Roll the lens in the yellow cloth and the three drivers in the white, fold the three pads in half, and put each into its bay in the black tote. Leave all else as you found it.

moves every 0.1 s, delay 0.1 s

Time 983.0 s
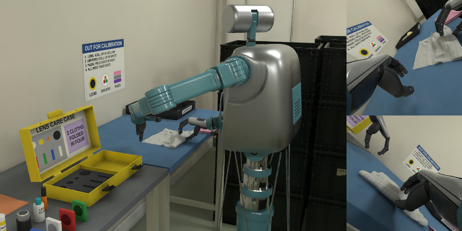C515 R516652727443579524428438531030t515524624i521569626m504569625e601626770 L464643695496597525515526405040t514480624i521426625m504425625e491578597

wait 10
Rt499500500
hold
hold
Rt500501500
hold
hold
hold
hold
hold
hold
hold
hold
R499500500500500499500t501500500m500501500
R498499501499500498500t501498500i501502500m500502500
R497498501498500497500t501494500i501506500m500506500
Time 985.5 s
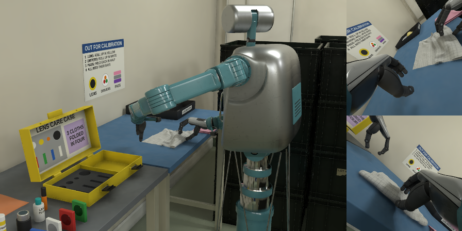C515 R516652727444579524427439531030t515524624i521569626m504569625e601626770 L464643695496597525515526405040t514480624i521426625m504425625e491578597

R497499502498500496500t500497500i500502500m500502500
R497499502498500495500t500492500i500506500m500506500
R497499501498500495500t500496500i500502500m500502500
R496499501498500495500t500491500i500507500m500507500
R496499501498500495500t500499500i500502500m500501500
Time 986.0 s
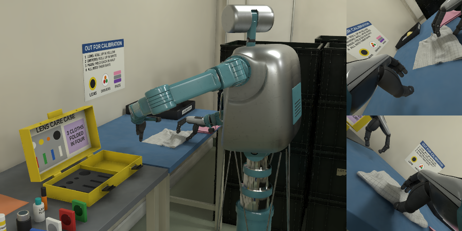C515 R515652727450584521423446533045t515516625i521576626m504576626e599625770 L464643695496597525515526405040t514480624i521426625m504425625e491578597

R496499502498500495500t500495500i500506500m500506500
R496500502498500495500t500500499i500502500m500502500
R496500502498500494500t500494500i500507500m500507500
R496500502498500494500t500499500i500502500m500502500
R496501502497500494500t500493500i500507499m500507499
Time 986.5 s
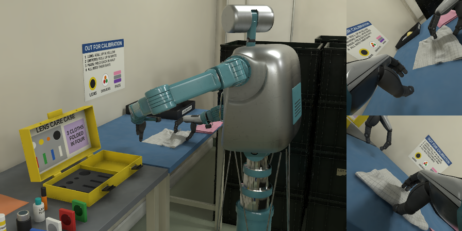C515 R513652728459589518418455535056t515511624i521582626m504582626e597625771 L464643695496597525515526405040t514480624i521426625m504425625e491578597

R496501501497500494500t500498500i500502500m500502500
R497501501498500494500t500494500i500506500m500506500
R498502501498500494500t500498500i500502500m500502500
R498502501497500494500t500498500i500502500m500503500
R498502501497500494500t500501500i500499500m500499500e493497502
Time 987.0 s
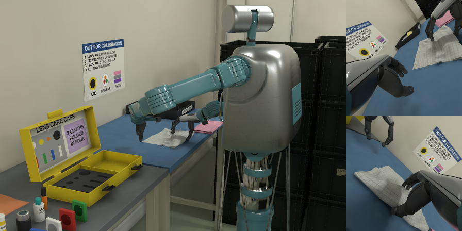C515 R511653729469594514413466537069t515505624i521589626m504589625e594624771 L464643695496597525515526405040t514480624i521426625m504425625e491578597

R499503501497500493500m500499500
R499503501497500493500
R499502500498500495500t500504500i500498500m500499500
R499502500499500497500t500506500i500497500m500498500
R500501500499500498500
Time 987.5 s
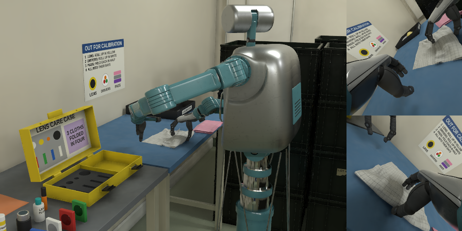C515 R511654729480598509410478538067t515506624i521588626m504588625e591623771 L464643695496597525515526405040t514480624i521426625m504425625e491578597

Ri500498500m500498500
Rm500498500
hold
hold
Rt500501500
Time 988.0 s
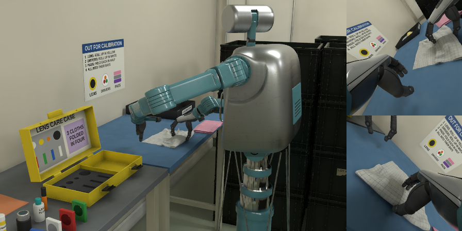C515 R511654729482598508410480538060t515510624i521585626m504585625e590623771 L464643695496597525515526405040t514480624i521426625m504425625e491578597

hold
hold
hold
R499500500t500499500
Rt500501500i500498500m500498500
R499500500t500504500
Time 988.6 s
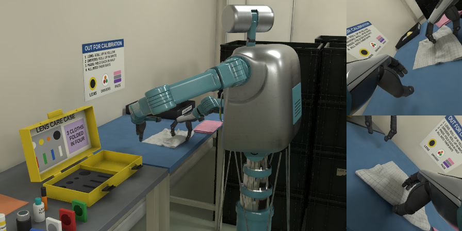C515 R511654729482598508410480538061t515509624i521585626m504585625e590623771 L464643695496597525515526405040t514480624i521426625m504425625e491578597

R499500501t500509500i500496500m500498500
Ri500496500m500497500
R499500501t500508500i500495500
R498500500t500507499i500495499m500496499
Rt500507499i500495499m500496499
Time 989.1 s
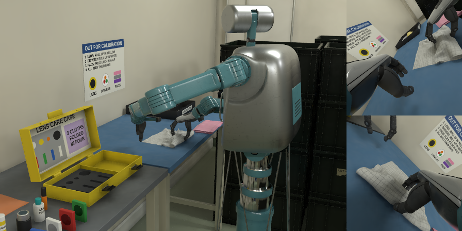C515 R511654729482598508410480538051t515516625i521580626m504582625e590623771 L464643695496597525515526405040t514480624i521426625m504425625e491578597

R499500501m500496499
R499500501i500496500m500496500
hold
R499501500500500501500
hold
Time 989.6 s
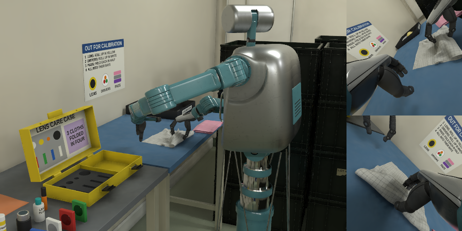C515 R510654729481598508410479538043t515520624i521577625m504578625e590623771 L464643695496597525515526405040t514480624i521426625m504425625e491578597

R500502501t500504500i500497500m500497500
R500502501i500496500
Rt500504500i500495500
R500503500m500497500
R500503500
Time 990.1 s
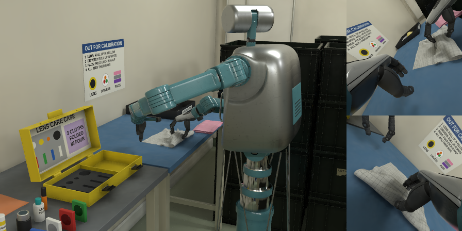C515 R509653730480598508410478538040t515522624i521576625m504577625e590622771 L464643695496597525515526405040t514480624i521426625m504425625e491578597

R500503500
Rt500501500i500497500
Rm500498500
hold
R500501501t500499500
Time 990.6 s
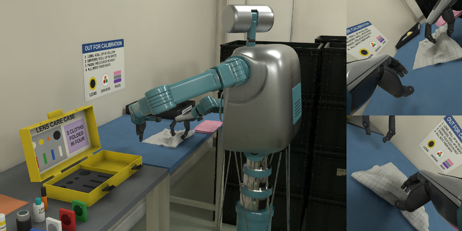C515 R509654730480598508410479538037t515523624i521574625m504575625e590622771 L464643695496597525515526405040t514480624i521426625m504425625e491578597

R500501500501500500500
R500501500i500499500
hold
hold
hold
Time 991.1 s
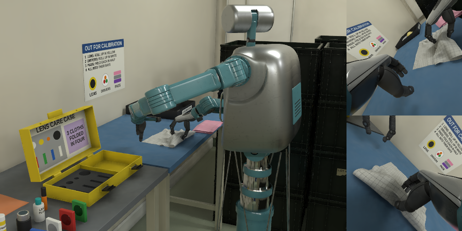C515 R509654730480598509410478538038t515522624i521574625m504574625e590623771 L464643695496597525515526405040t514480624i521426625m504425625e491578597

hold
hold
hold
hold
hold
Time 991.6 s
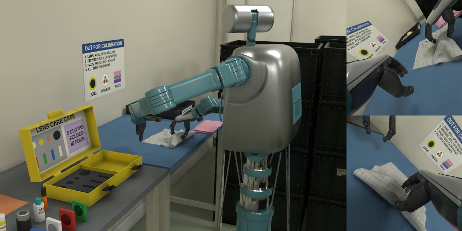C515 R509654730480598509410478538038t515522624i521574625m504574625e590623771 L464643695496597525515526405040t514480624i521426625m504425625e491578596

hold
hold
hold
Rt500503500i500498500m500498500
Rt500505500i500497500
R500500500500500501500t500506499i500496499
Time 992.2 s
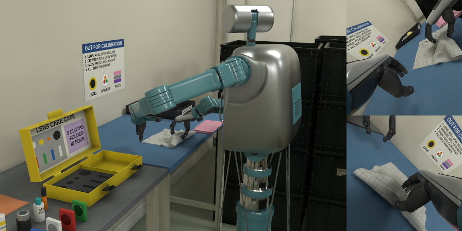C515 R509654730480598509410478538037t515522624i521574626m504574625e590623771 L464643695496597525515526405040t514480624i521426625m504425625e491578597

Rt500506499i499495499m500497499
R499501501499500499500m500496499
R499501501499500497500
R498500501498500495500
R498500501497500493500
